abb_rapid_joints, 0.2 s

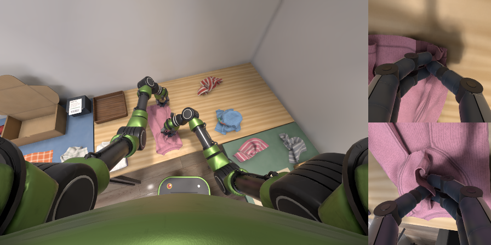R joints -27 6 88 58 -77 108, 426 106 39, -11 32 -94, 8 -94 -33, 0, tips 0 -5 144, 12 5 147, -12 4 147. L joints -1 30 58 38 -75 105, 665 149 26, 0 0 -100, 34 -94 0, 0, tips 0 4 146, 12 -5 146, -12 -5 146. Torso joints 667. Base. Head 0 63. Camera 98 1 852, 45 0 -89, 0 -100 0
T_ROB_R: MoveAbsJ [-26.6,5.8,88.3,57.6,-77.4,107.7], vmax, fine, tool0;
T_ROB_R: g_MoveTo 0.0;
T_ROB_R: Set_thumb [0.0,-5.2,144.5];
T_ROB_R: Set_index [11.5,5.1,147.0];
T_ROB_R: Set_middle [-11.5,3.8,147.5];
T_ROB_L: MoveAbsJ [-0.7,29.7,58.1,38.3,-75.1,104.8], vmax, fine, tool0;
T_ROB_L: g_MoveTo 0.0;
T_ROB_L: Set_thumb [0.0,4.3,145.7];
T_ROB_L: Set_index [11.5,-5.4,146.3];
T_ROB_L: Set_middle [-11.5,-5.1,146.2];
Set_torso [666.9];
Set_base [0.0,0.0,0.0];
Set_head [0.0,63.0];

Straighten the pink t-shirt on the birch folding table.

T_ROB_R: MoveAbsJ [-26.8,5.7,88.1,57.6,-76.8,107.7], vmax, fine, tool0;
T_ROB_R: g_MoveTo 16.3;
T_ROB_R: Set_thumb [0.0,-21.2,144.9];
T_ROB_R: Set_index [11.5,19.8,146.4];
T_ROB_R: Set_middle [-11.5,18.4,146.4];
T_ROB_L: MoveAbsJ [-0.6,29.6,58.4,38.2,-75.3,104.9], vmax, fine, tool0;
T_ROB_L: g_MoveTo 16.0;
T_ROB_L: Set_thumb [0.0,20.4,145.1];
T_ROB_L: Set_index [11.5,-20.4,146.7];
T_ROB_L: Set_middle [-11.5,-20.7,146.6];
Set_base [-0.1,0.0,0.0];
